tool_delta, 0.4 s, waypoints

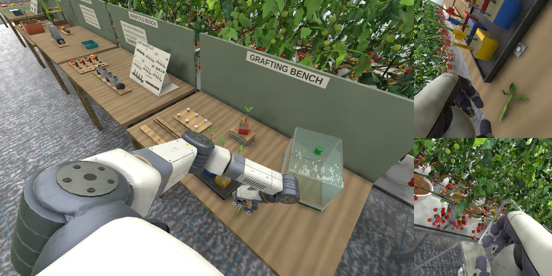R 618 322 5, 38 92 11, 88 -40 27, 5, tips 17 32 106, 18 62 108, 7 43 74, -10 40 66, -21 39 60. L 130 723 336, -30 90 -31, 70 -2 -72, 9, tips 18 -30 106, 18 -65 108, 6 -43 74, -10 -40 66, -21 -39 59. Base. Head 45 45. Camera 774, 0 71 71, 100 0 0

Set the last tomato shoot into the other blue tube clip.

R500500500500500500501t500500500i501500500m500500500r500500500l500500500 L501498502501501497501t500501500i500500500m500500500r500500500l500500500 B500500500
